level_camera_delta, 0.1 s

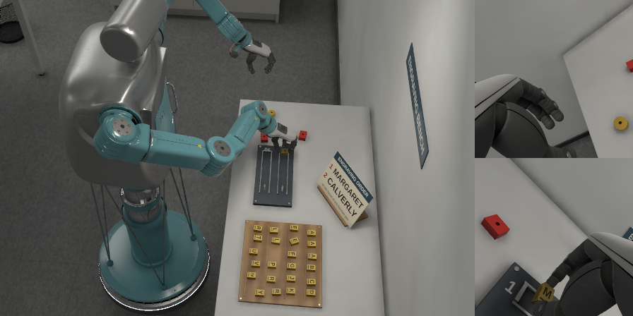R 167 1592 1357, 3 100 -1, 100 -3 -9, 11, tips 15 27 124, 16 63 125, 6 44 63. L 82 1468 1633, 0 100 -1, -99 0 -16, 35, tips 15 -22 124, 24 -72 125, 6 -72 125. Base. Camera 2446, 0 77 64, 100 0 0

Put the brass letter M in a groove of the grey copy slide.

R501501504500500499489t501513497i502487496m500500500 L500500500500500500501t500500500i500500500m500500500 B500500500
